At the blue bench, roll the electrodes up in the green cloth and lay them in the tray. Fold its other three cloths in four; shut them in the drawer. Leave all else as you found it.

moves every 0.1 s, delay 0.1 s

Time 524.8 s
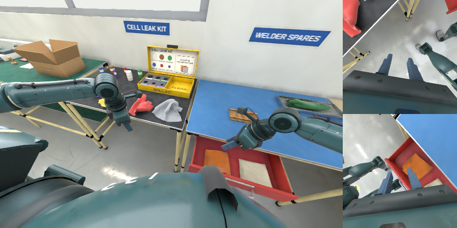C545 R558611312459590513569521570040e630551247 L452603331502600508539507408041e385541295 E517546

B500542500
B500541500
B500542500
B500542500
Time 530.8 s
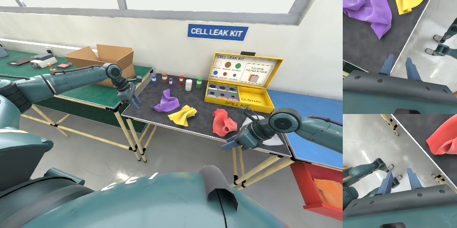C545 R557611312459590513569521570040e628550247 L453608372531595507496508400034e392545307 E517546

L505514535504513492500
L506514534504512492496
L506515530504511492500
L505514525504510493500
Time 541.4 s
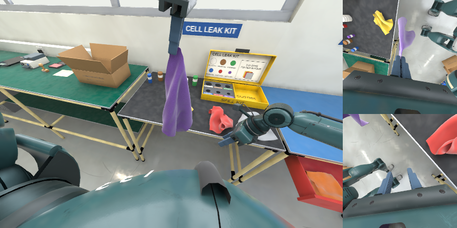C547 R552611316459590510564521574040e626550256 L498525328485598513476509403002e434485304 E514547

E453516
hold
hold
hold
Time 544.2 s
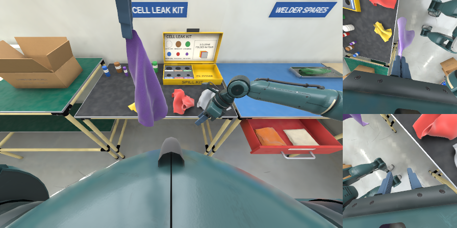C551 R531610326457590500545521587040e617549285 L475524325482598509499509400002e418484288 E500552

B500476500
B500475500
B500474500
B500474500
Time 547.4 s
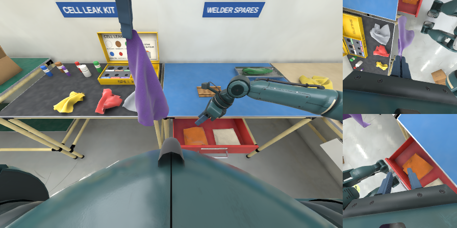C551 R531610326457590500545521587040e617549286 L475524325482598509499509400002e419484288 E500552

B500458500
B500458500
B500458500
B500458500
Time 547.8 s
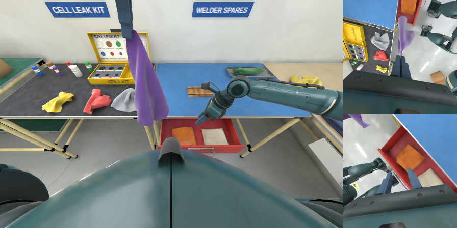C551 R531610326457590500545521587040e617549286 L475524325482598509499509400002e419484288 E500552

B500458500
B499458500
B499458500
B500459500
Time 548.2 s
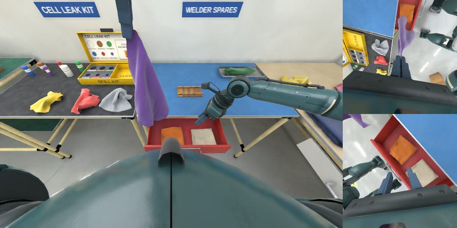C551 R531610326457590500545521587040e619549285 L475524325482598509499509400002e421484287 E500552

B500459500
B500460500
B499460500
B499460500
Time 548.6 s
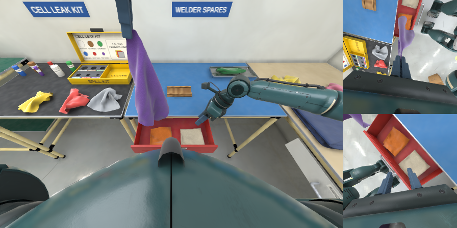C551 R531610326457590500545521587040e617549285 L475524325482598509499509400002e419484288 E500552

B500460500
B500461499
B500462499
B500463500
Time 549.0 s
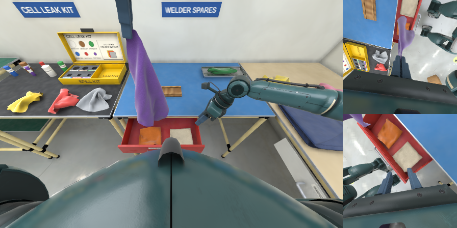C551 R531610326457590500545521587040e619549285 L475524325482598509499509400002e421484287 E500552

B500463501
B500463500
B499464500
B499464500
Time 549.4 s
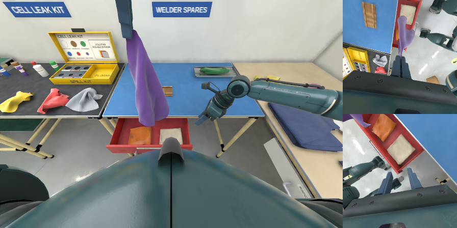C551 R531610326457590500545521587040e619549285 L475524325482598509499509400002e421484287 E500552

L500500500 B500465500
B500467500
B500467500
B500468500
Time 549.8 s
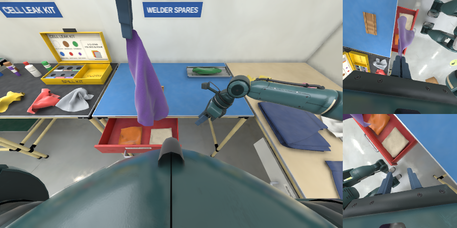C551 R531610326457590500545521587040e617549286 L475524325482598509499509400002e419484288 E500552

B500469500
B500470500
B500470500
B500471500
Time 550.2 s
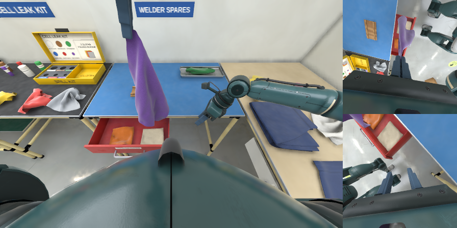C551 R531610326457590500545521587040e619549286 L475524325482598509499509400002e420484288 E500552

B499473500
B499474500
B500474500
B500475500
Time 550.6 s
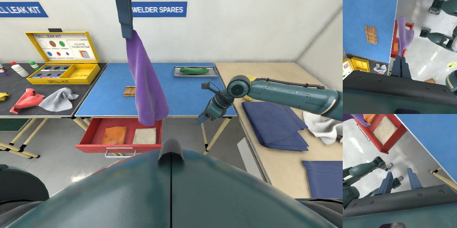C551 R531609326457590500545521587040e618549286 L475524325482598509499509400002e420484288 E500552

B500476500
B500478500
B500479500
B500480500
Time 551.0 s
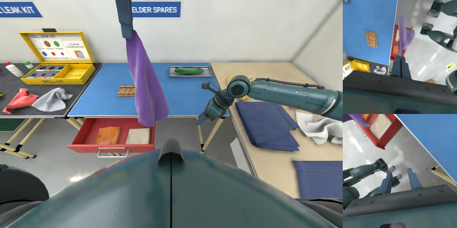C551 R531610326457590500545521587040e617549286 L475524325482598509499509400002e419484288 E500552

B500481500
B500482500
B500484500
B500485500
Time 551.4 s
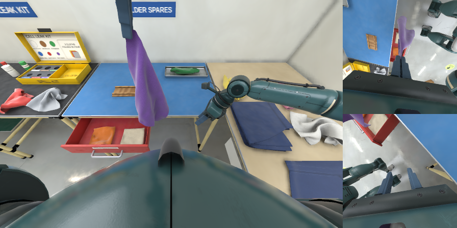C551 R531610326457590500545521587040e617549286 L475524325482598509499509400002e419484288 E500552

B500486500
B499487500
B499488500
B500489500
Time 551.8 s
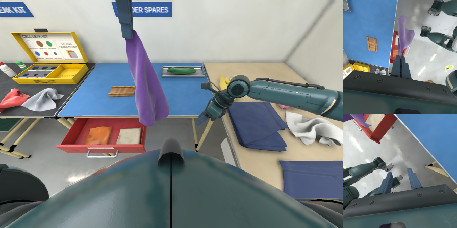C551 R531610326457590500545521587040e617549285 L475524325482598509499509400002e419484288 E500552

B500491500
B500492500
B500493500
B500494500
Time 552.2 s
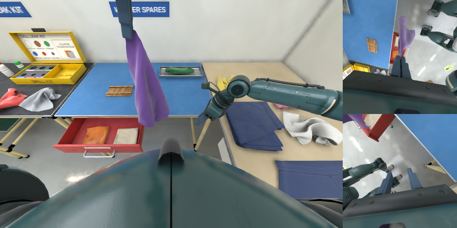C551 R531610326457590500545521587040e617549285 L475524325482598509499509400002e419484288 E500552

B500496500
B500497500
hold
hold
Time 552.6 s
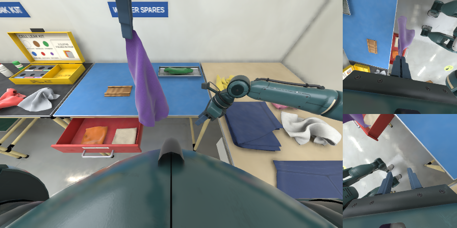C551 R531610326457590500545521587040e617549286 L475524325482598509499509400002e419484288 E500552

hold
hold
hold
hold
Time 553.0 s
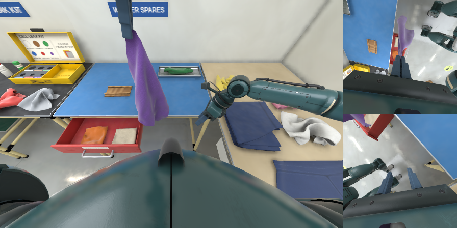C551 R531610326457590500545521587040e617549286 L475524325482598509499509400002e419484288 E500552

hold
hold
hold
hold
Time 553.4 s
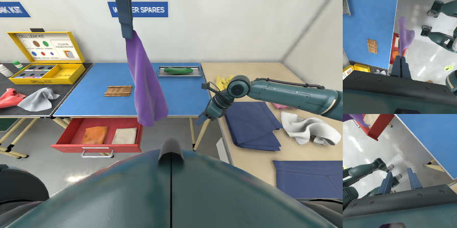C551 R531610326457590500545521587040e617549286 L475524325482598509499509400002e419484288 E500552

hold
hold
hold
hold
B502500500
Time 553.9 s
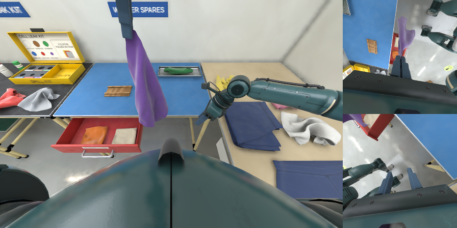C551 R531610326457590500545521587040e617549286 L475524325482598509499509400002e419484288 E500552

B511500500
B526500500
B538500499
B541500499
